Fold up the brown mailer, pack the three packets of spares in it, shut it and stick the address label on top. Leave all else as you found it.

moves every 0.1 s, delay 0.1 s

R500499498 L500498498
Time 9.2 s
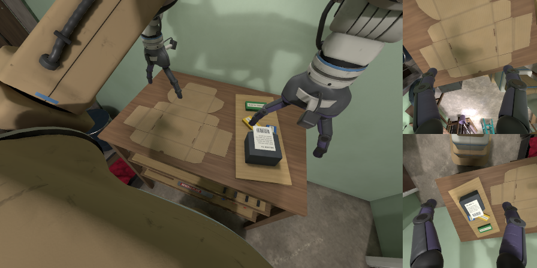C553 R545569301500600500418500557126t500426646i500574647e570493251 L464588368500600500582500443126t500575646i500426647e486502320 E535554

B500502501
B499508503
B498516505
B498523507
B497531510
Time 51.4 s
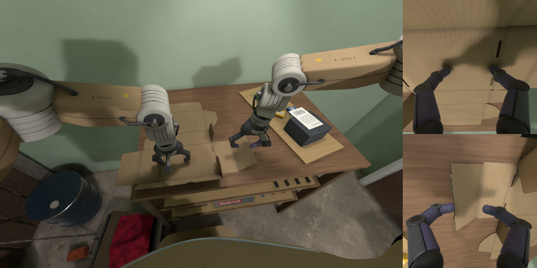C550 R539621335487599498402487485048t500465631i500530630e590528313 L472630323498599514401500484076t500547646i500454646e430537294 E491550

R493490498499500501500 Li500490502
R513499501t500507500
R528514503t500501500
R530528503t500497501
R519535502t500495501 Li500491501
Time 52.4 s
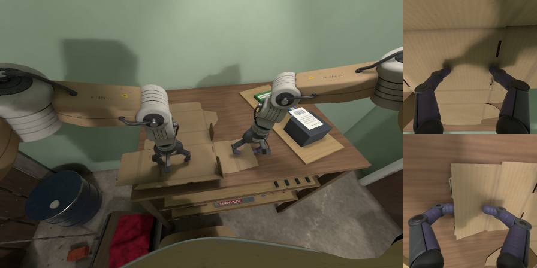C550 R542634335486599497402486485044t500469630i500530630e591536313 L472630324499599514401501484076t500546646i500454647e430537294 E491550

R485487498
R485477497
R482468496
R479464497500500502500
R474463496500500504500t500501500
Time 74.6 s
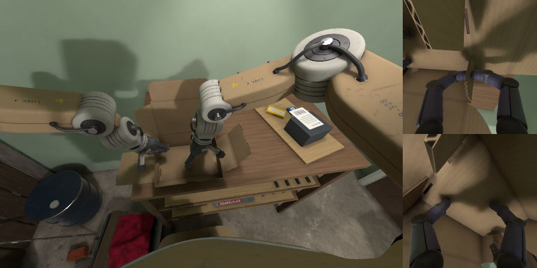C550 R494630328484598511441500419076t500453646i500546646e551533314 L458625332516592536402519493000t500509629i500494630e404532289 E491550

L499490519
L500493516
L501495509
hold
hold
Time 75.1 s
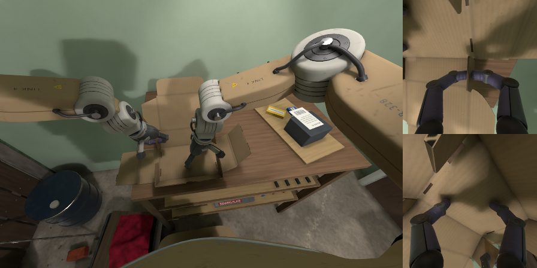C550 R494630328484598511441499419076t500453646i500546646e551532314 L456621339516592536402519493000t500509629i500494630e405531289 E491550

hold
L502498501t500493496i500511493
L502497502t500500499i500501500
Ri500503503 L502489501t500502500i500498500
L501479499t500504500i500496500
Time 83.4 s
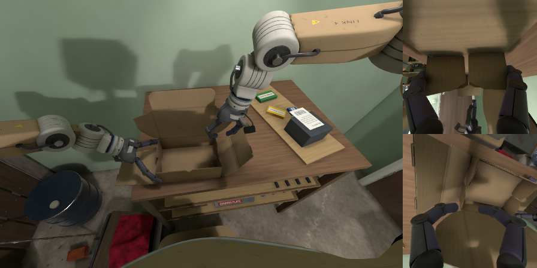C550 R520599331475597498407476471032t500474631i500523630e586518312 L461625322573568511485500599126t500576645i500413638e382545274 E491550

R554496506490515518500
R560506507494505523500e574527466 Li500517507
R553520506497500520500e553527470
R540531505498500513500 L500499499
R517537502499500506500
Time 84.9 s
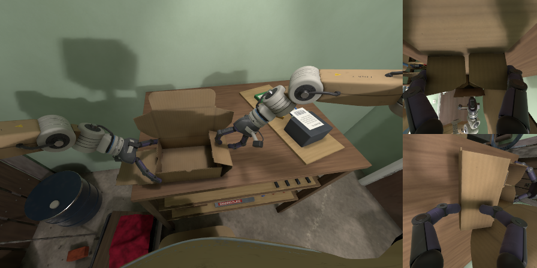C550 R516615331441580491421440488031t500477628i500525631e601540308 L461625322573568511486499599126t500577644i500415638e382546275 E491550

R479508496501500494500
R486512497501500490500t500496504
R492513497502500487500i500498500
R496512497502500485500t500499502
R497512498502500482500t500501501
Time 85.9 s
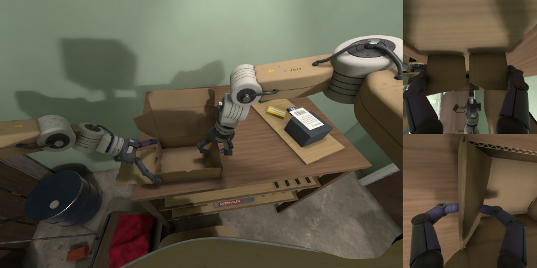C550 R510627330485599507402486484034t500474631i500524631e569535316 L461625322573568511486499599126t500577644i500415638e383545274 E491550

R501510499520502491500
R500509499520502493500t500503499
R500507499517502496500t500503499
R500504500511501499500i500498499
Rt500504499
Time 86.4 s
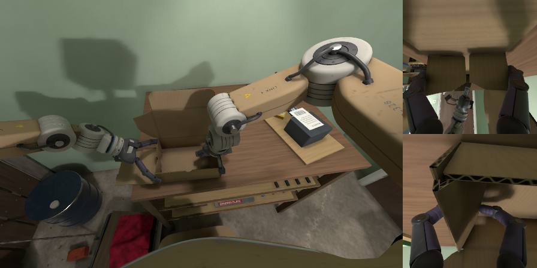C550 R510631331495593536401500485032t500475630i500523631e557536315 L461626322573568511486499599126t500577644i500415638e383546275 E491550

hold
hold
R503500494504502500500t500508497i500488495 Lt500495502i500509504
R506500490508504501500t500515493i500477487 Lt500501500i500500501
R506500491508503501500t500520489i500470479 Lt500503499i500498499
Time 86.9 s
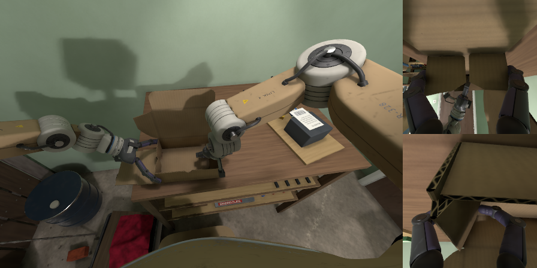C550 R511631329495591542401500488027t500477628i500521630e555537315 L461626322573568510486499599126t500577644i500413637e383546275 E491550

R504498496508501501500t500518491i500472480 Lt500505497i500497498
R503497499507500501500t500518492i500473482 Lt500513490i500493496
R502497499505500500500t500517492i500478487 Lt500513490i500492495
R503498499503500500500t500518490i500480489 Lt500510493i500492495
R504498499t500519489i500479488 Li500493496
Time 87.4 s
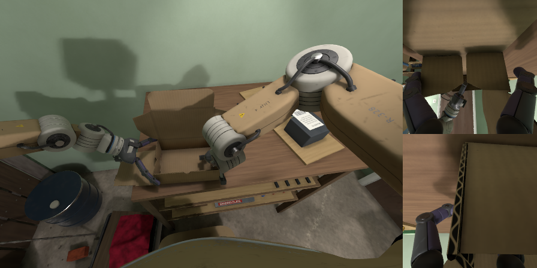C550 R512631329494586551401500489008t500485628i500509626e552538314 L461626322573568511486500599126t500592634i500403632e383546275 E491550

Rt500519488i500477486 Lt500502499i500494496
R503498500t500519487i500476484 Li500497498
Rt500520486i500474483 Li500505503
R502498499 Li500508505
R502498499
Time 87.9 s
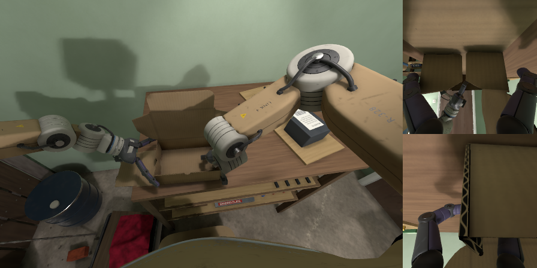C550 R513631329494586551401500489004t500488630i500509629e553538314 L461626322573568511485500599126t500594633i500402632e383546275 E491550

R502498499 Li500504502
R502498499
R502498499 Li500502501
hold
R502499499
Li500499500
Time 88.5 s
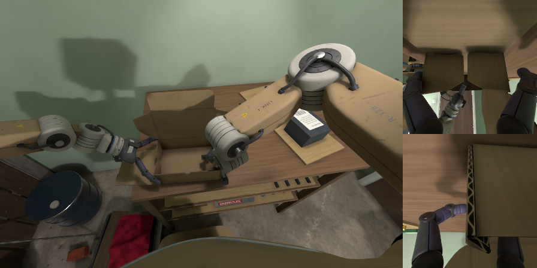C550 R513630329494586551401500489004t500488630i500509629e553538314 L461626322573568511485500599126t500594633i500407634e383546275 E491550

hold
hold
Li500501500
Li500501500
hold
R502498499 L501499498
R503498499
Rt500519484
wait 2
R501502498501500500500t500516486i500478486
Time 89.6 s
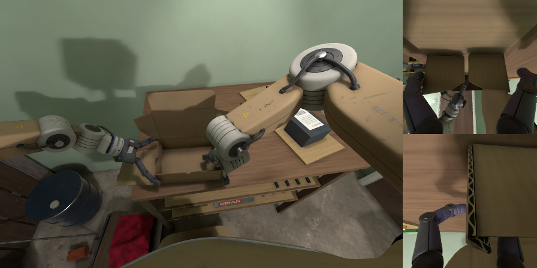C550 R514630329494586551401500489004t500488630i500509629e554538314 L461626322573568511485500599126t500594633i500407634e383546275 E491550

R501509498503500500500t500513490i500483491
R501515499504500500500t500511491i500487494
R501519499504500500500t500508495i500487493
R501516498503500500500t500507497i500489494
R501514498503500500500t500506499i500490495
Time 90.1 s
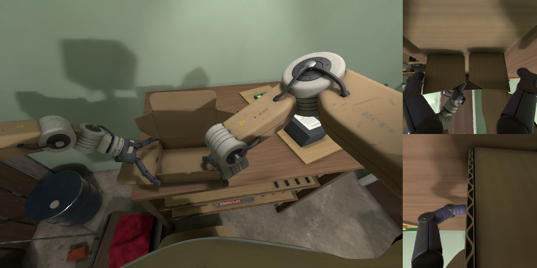C550 R514633330494583555401500489004t500488627i500509629e552542315 L461626323573568511485500599126t500594633i500407634e383546276 E491550

Ri500491495 L501499500
R501511497t500506499
Ri500492496
Rt500505498
Ri500493496
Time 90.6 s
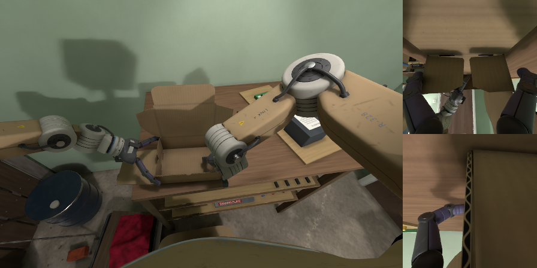C550 R514634330494584555401500489004t500487628i500508629e552542314 L461626323573568511485500599126t500594633i500406634e383546275 E491550

Ri500493497
hold
Rt500505499
Li500499500
Rt500504499i500495498 L502499499500501501500t500503498i500496498
Rt500503500i500496499 L503499498500503502500i500495498
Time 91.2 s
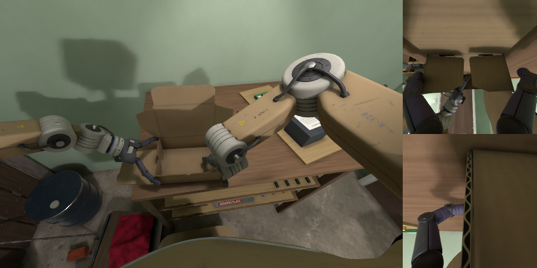C550 R514634330494584554401500489004t500487628i500508629e552542314 L461626322572568510486500599126t500594632i500405633e383546275 E491550

Ri500497499 L502500498500503502500i500498499
Ri500498499 L498501498500502501500t500501499
Rt500502500 L491500498
Ri500499500 L481498497500500502500
L472494496500500503500
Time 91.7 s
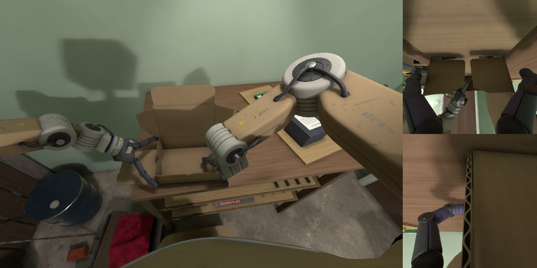C550 R514634329493584554401500489005t500487629i500509629e553542314 L457626321571570508489500599126t500597631i500403632e382544275 E491550

L466490495499500504500
L464488496499500506500
R502510499 L468489496499500509500
L478492497499500509500
L490495499
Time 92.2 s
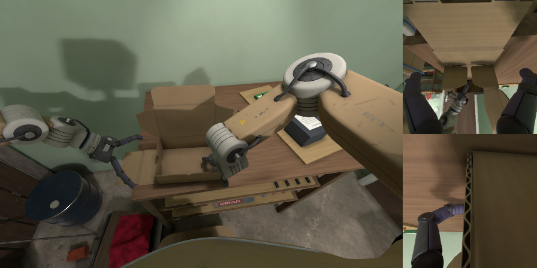C550 R514634330493584554401500488005t500487629i500509629e553542315 L440622320562578508488500599126t500597630i500403632e376536269 E491550

Rt500502500 L498498499
Ri500499500
hold
Lt500499501i500501501
Lt500495505i500506505
Lt500487510i500514509
Lt500481513i500520512
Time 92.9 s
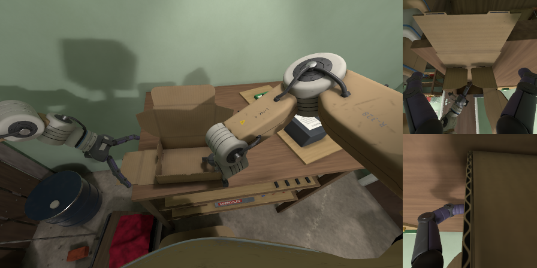C550 R514634329493584554401500488006t500486629i500509630e553542315 L439622319561579507489500599126t500592635i500408636e376536269 E491550

Lt500483511i500518511
hold
Li500506503
hold
hold
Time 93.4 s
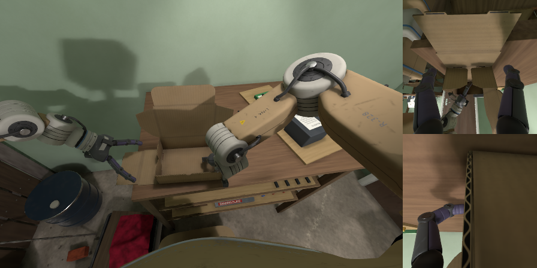C550 R514634329493584554401500488006t500486629i500509630e553542315 L439622319561579507489500599126t500575646i500426647e376536269 E491550

L497497499496495502500t500489500i500511500
L493495499492489503500t500488500i500512500
L491494498491486504500t500490499i500511499
L491494498491486504500t500493499i500510499
L491494499491486504500t500494500i500511500
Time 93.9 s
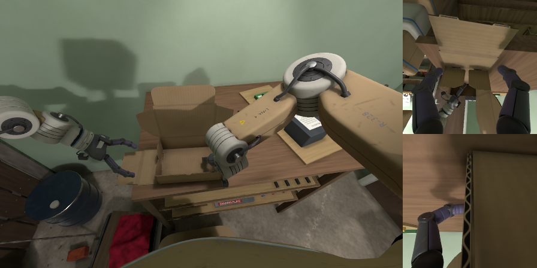C550 R514634329493584554401500488006t500486629i500509630e553542315 L435620319556582508471511595104t500562646i500441647e375534268 E491550

L491494499491487504500t500494500i500512500
L491494498491487504500t500494500i500513500
L492494498491486504500t500493500i500512495e502491501
L493495498491486503500t500493500i500512490
L494496499491486503500t500492500i500513485
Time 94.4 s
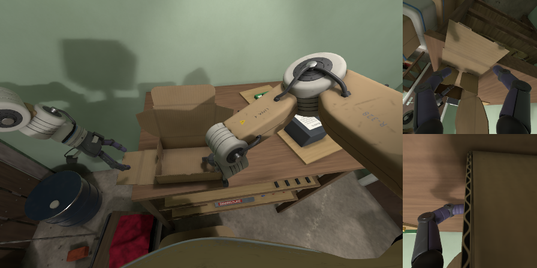C550 R514634329493584554401500488006t500486629i500509630e553541315 L431618319550587508449522583077t500552646i500458644e375531267 E491550

L494497499491486503500t500492497i500510488
L494498499492486502500t500491494i500504493
L496499499492486502500t500491491i500502498
L497501499492486502500t500489488
L498502499492485502500t500489494i500505499
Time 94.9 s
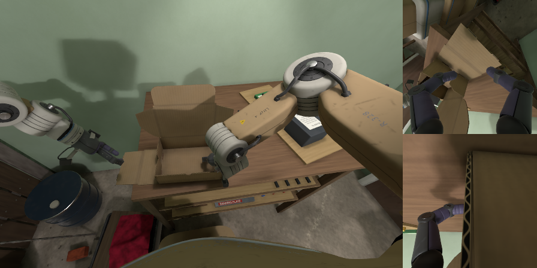C550 R514634329493584554401500488006t500486629i500509630e553541315 L427618318544590506427532560050t500536637i500470631e376530268 E491550

L499503499493485501500t500489500i500515494
L500504498493485501500t500503502i500499500
L500504499493485501500t500502495
L500503499493485501500t500502494i500492503
L499503499493485501500t500499496
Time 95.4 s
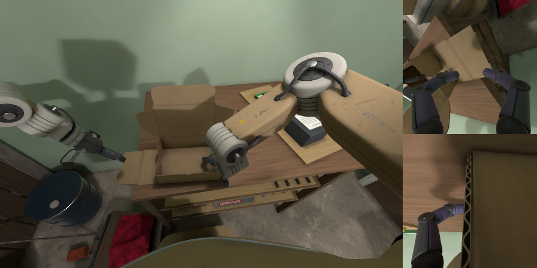C550 R514634329493584554401500488006t500486629i500509630e553541315 L426620318541591506414537536043t500532633i500472630e376532268 E491550

L499503499493485501500t500499498
L500503499494485501500
L499504499493485501500
L499504499493486500500
L500504500494486500500
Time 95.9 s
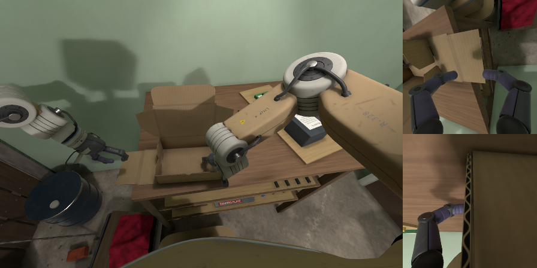C550 R514634329493584554401500489006t500486629i500509630e553541315 L425622318539592505408538506043t500530630i500470631e376534269 E491550

L500505499495488500500
L499508499497493499500
L499510499499497498500
L499511499500499497500e500505501
L500511499500500497500e501506502
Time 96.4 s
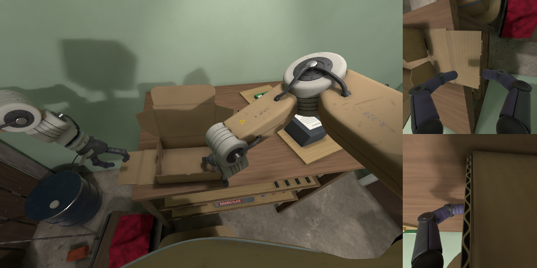C550 R514634329493584554401500488006t500486629i500509630e553541315 L424628318541591505409541490043t500530630i500470631e376538269 E491550

L500506500
hold
L501499499
hold
L501500499
L502508499501502499500
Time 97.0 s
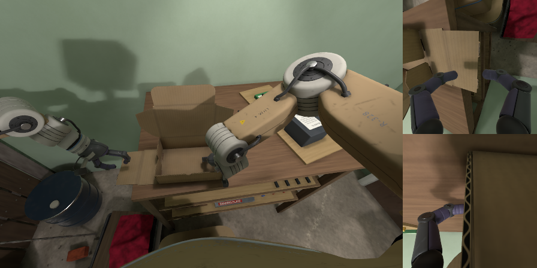C550 R514634329494584554401500489006t500486629i500509630e553542315 L424630318542591505410542490043t500530630i500470631e376539269 E491550

L504515499501503498500
L507515500500502498500
L510511500500501498500
L516505500500500500500
L520500501500500502500
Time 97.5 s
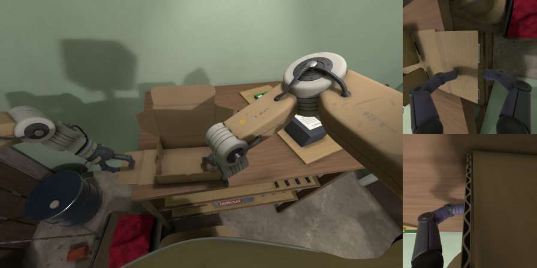C550 R514634329494584554401500489006t500486629i500509630e553542315 L428637318545589504411545493043t500530630i500470631e379544271 E491550

L519495501500500505500
L515491500500500508500
L512484500499500513500
L511478500499500516500
L513471500499500516500t500500501
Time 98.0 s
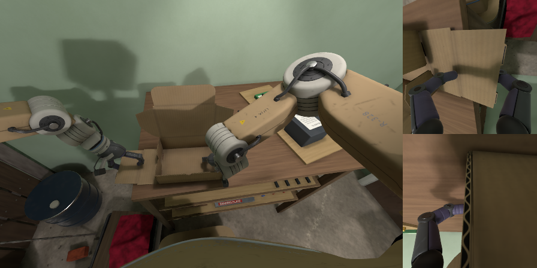C550 R514634329493584554401500488006t500486629i500509630e553542315 L435631319528596503404528492044t500531630i500470631e386538278 E491550

L515468500499500513500
L520466500499500508500e523473513
L524466501500500502500
L529469501500500497500t500498499
L532475501500500495500
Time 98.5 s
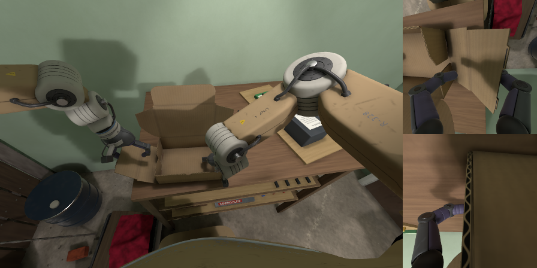C550 R514633329493584554401500489006t500486629i500509630e553541314 L443616319518598502402518492045t500532631i500470631e394527283 E491550

L535481502500500494500
L536486502500500493500t500498499
L533493501500500493500
L532497501500500493500t500498500
L530499501501500492500
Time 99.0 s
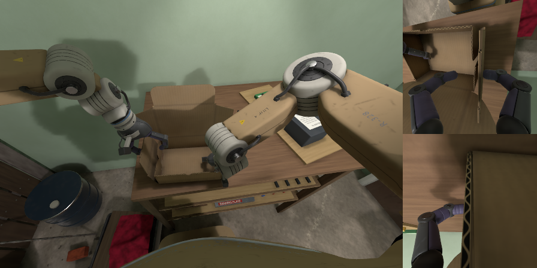C550 R514633329494584554401500489006t500486629i500509630e552541314 L461609321529596502405529492043t500530629i500470631e400526286 E491550

L524499501501500491500
L504492500501500493500
L482486498501500495500e477496488
L467483497501500495500e468492481
L460483496500500495500
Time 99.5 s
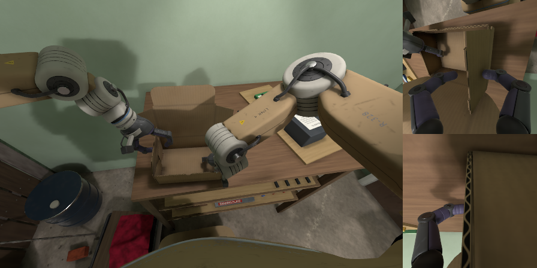C550 R513634329494584554401500489006t500486629i500509630e552542314 L463605321540592504409540492043t500530630i500470631e397528285 E491550

L457484496500501495500
L455485496500501494500
L452493496500500494500t500501500
L452500496500500494500
L468502496
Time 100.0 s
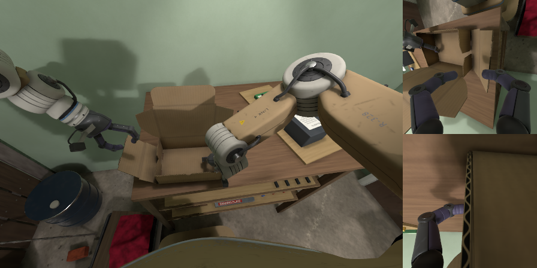C550 R514634329494584554401500489006t500486629i500509630e553542315 L436600319551586505414551493043t500530630i500470631e375528267 E491550

hold
hold
L502499500
L498501499500500500500t500494500i500505500
L483509497500499498500
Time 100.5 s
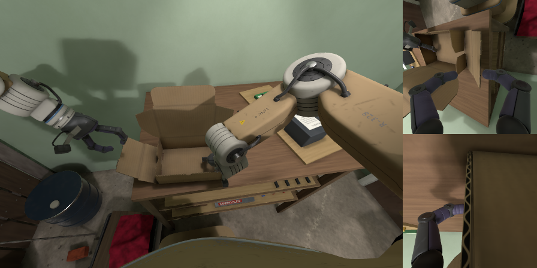C550 R514634329494584554401500489006t500486629i500509630e553542315 L433600318552586504415552493041t500529630i500471631e374528266 E491550

L468519495500498496500i500505500
L468529495500499496500t500496498i500507497
L480534497501500497500t500499500i500501500e496515496
L494536498t500497499i500508497
L505532499500499499500t500501501i500498501
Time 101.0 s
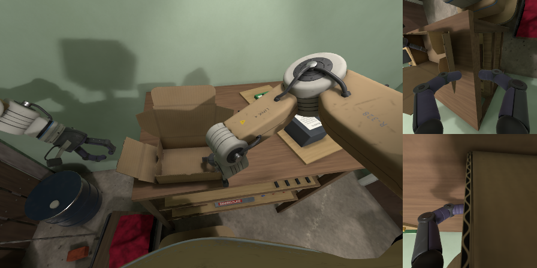C550 R514634329493584554401500488006t500486629i500509630e553542315 L421615317557582505418557492028t500523629i500478629e371536262 E491550

L515522500i500498501
L523508502t500502501
L533493502501500499500
L542484503501500498500
L555482504501500498500i500499501
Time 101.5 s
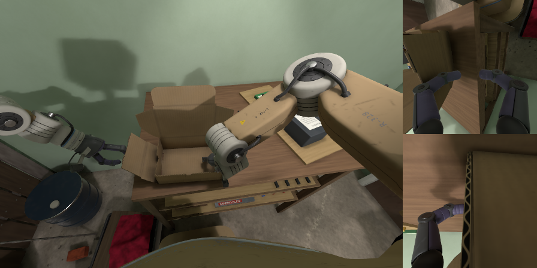C550 R514634330494584554401500489006t500486629i500509630e553542315 L435619318558581506419559492031t500524630i500477630e374540266 E491550

L565486505500500498500e523499525
L557493503
L541498502
L529502501500500502500
L522505501500500506500
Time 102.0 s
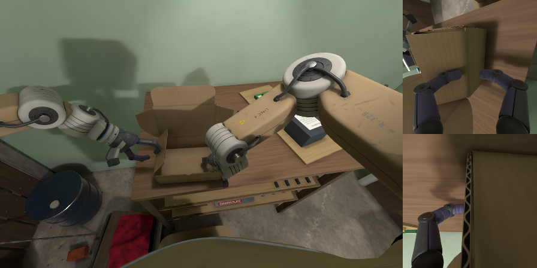C550 R514634329494584554401500489006t500486629i500509630e553542315 L460616320559581505420559492027t500524630i500481628e384541277 E491550

L516509501500500510500i500494503
L510512500499500514500i500492504
L505513500499500517500i500492504
L504512499499500518500i500494503
L503512499498500519500i500497503
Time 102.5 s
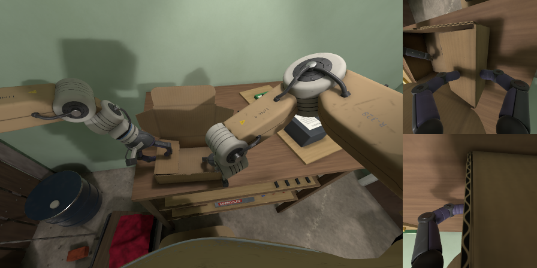C550 R514634329494584554401500489006t500486629i500509630e553542315 L464622321537593504408538491036t500526630i500473631e398537286 E491550

L502511499499500519500t500498500
L501511499506499517500t500495499i500505499
L500511499512499515500i500508496
L500512499516499515500i500508496
L501512499517498514500t500495499i500506498e528500507
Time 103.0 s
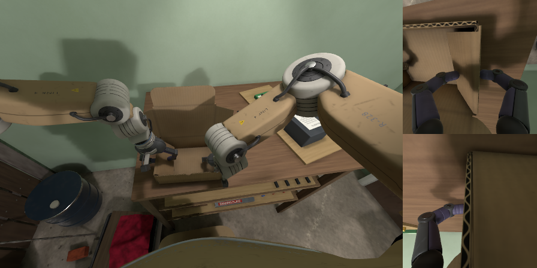C550 R514634329494584554401500489006t500486629i500509630e553542315 L463627321509598517401510492031t500524630i500476629e413535292 E491550

L501510500517498511500
L501508500516498507500t500495498i500503500
L502505500510499504500t500495499i500503500
Lt500495499i500504500
Lt500494499i500504499
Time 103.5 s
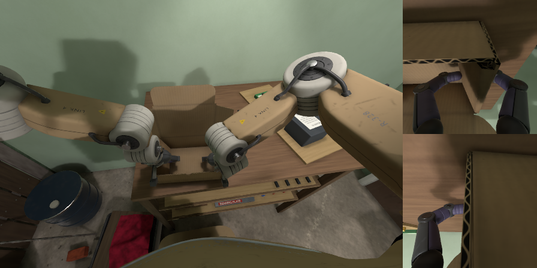C550 R514633330494584554401500489006t500486629i500509630e553541315 L463630322497593537400500490028t500523629i500479628e421536293 E491550

Lt500495499i500502500
Lt500497500i500499501
L502501499501500500500t500496499i500501500
L500501499504500500500t500492497i500506497
L499501498507499501500t500491497i500508496
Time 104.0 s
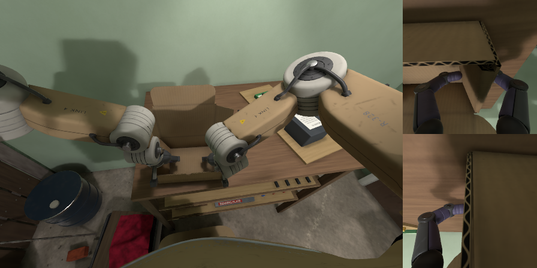C550 R514633329494584554401500489006t500486629i500509630e553541315 L463630322497592540400500490027t500523628i500479629e421536293 E491550

L499501498508499501500t500489497i500511496
L499500498508500501500t500489498i500510497
L499500499506500501500t500489497i500511496
L499500499505500501500i500512495
L499500499t500490495i500514494
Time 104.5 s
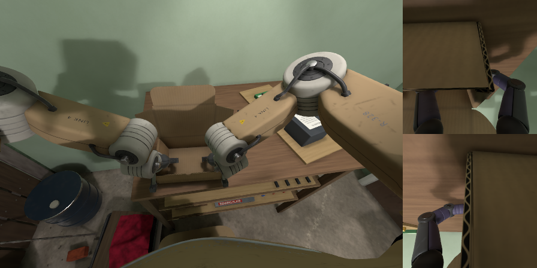C550 R513633329494584554401500489006t500486629i500509630e552541315 L462629322495586551400500490021t500519629i500481629e423537294 E491550

L499500499t500488494i500515493
Lt500487494i500516493
L498499500i500517492
Lt500487493i500518491
L498499500
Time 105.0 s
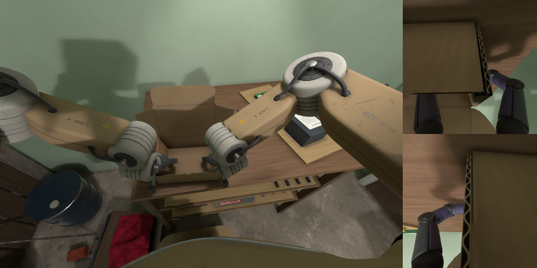C550 R513633329494584554401500489006t500486629i500509630e552541315 L461629322496586551400501490019t500517629i500482629e422537294 E491550

L498499499t500486493i500520490
Lt500486492i500519490
L499499499t500485492i500519490
Lt500485492i500518490
Lt500485492i500516491
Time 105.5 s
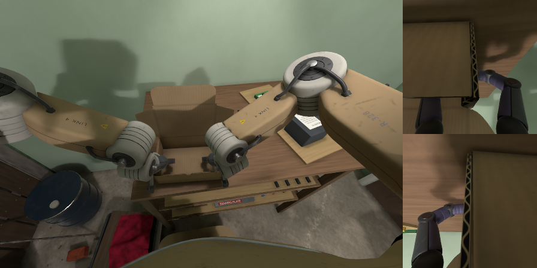C550 R514633329493584554401500489006t500486629i500509630e553541315 L460629322495586551400500490005t500511628i500490628e422537293 E491550

L502498499t500484491i500518489
Lt500483490i500519488
Lt500483489i500520486
L502499500t500483488i500521485
hold
L502500500
L502507500502500500500t500486491i500518489
L501514500504500500500t500489493i500514492
L501518500504499500500t500491495i500512493
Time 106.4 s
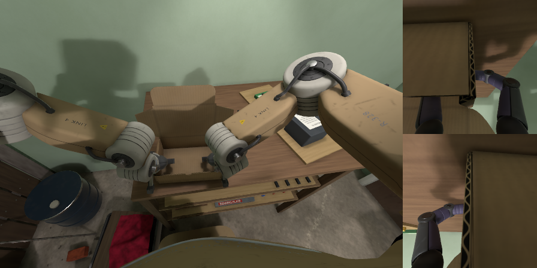C550 R514633330494584554401500489006t500486630i500509630e553541315 L460630322495584554400500491004t500510628i500489628e422539294 E491550

L501517499503499501500t500492497i500511495
L501511499503500501500i500509496
L501511499t500493498i500508497
Lt500494498i500507497
L501511499
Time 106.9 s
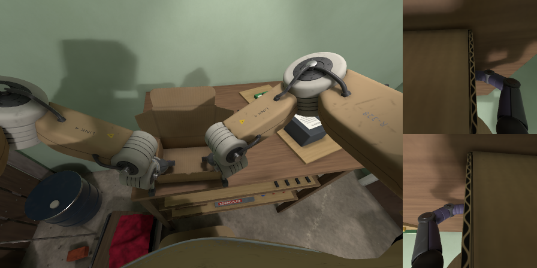C550 R513633330494584554401500489006t500486630i500509630e552541315 L459633323495583556400500491005t500511628i500489628e423542294 E491550

Lt500494498i500506498
hold
hold
R502504499503500500500t500504499i500496498 L501504499502500500500
R502500500501500500500t500506497i500493496 L501499500501500500500
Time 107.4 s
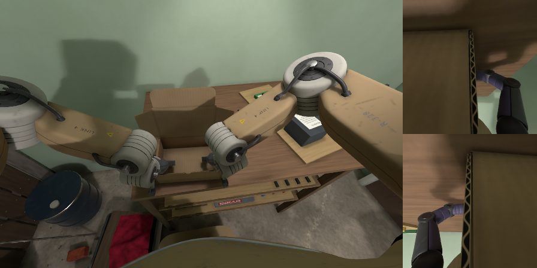C550 R513633330494584553401500489006t500486630i500509630e553541315 L459633322495583555400500491005t500511628i500490628e422541294 E491550

R504498506502500500500t500506497i500492495 L504498505501499500500
R507498513502499500500t500507497i500491495 L508498511
R512498523502498500500 L513498519502498501500
R516498531502497500500i500491495e531494504 L517499526501497500500
R517499534501497501500e533494502 L519499529501497500500
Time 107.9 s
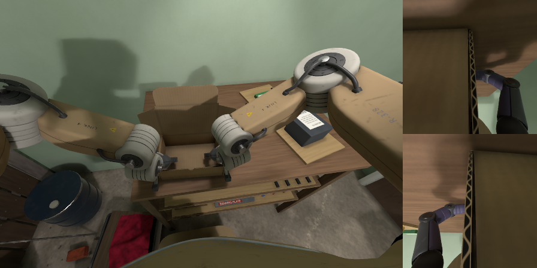C550 R517633337493585553401500487004t500488630i500509630e562539316 L463632328493583555401500488004t500511629i500489629e426541293 E491550

R516499533501497501500e530495501 L518499528501497500500
R513500526501497500500 L514500522
R508500518501498500500 L510500515501498500500
R503500508 L505500506
hold
